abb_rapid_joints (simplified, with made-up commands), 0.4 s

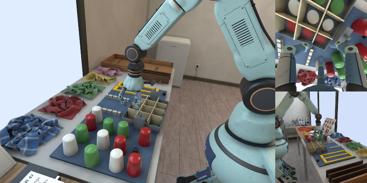R joints 9 23 112 3 37 -92, 431 -69 913, 0 1 -100, 16 99 1, 51, tips 0 -34 147, 29 17 147, -29 17 146. Torso joints 271. Base. Camera 265 562 1331, 20 -86 -47, -96 -26 8
MoveAbsJ [9.1,23.1,111.8,3.0,37.4,-92.4], v10, fine, tool0;
g_MoveTo 51.3;
Set_thumb [0.0,-34.2,146.5];
Set_index [28.7,17.0,146.8];
Set_middle [-29.0,16.5,146.2];
Set_torso [270.7];
Set_base [0.0,0.0,0.0];

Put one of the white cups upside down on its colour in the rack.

MoveAbsJ [4.3,32.4,92.8,1.3,46.7,-77.6], v300, fine, tool0;
g_MoveTo 52.5;
Set_thumb [0.0,-34.1,146.5];
Set_index [29.1,17.2,146.9];
Set_middle [-29.4,16.6,146.3];
Set_base [0.0,-0.2,0.0];
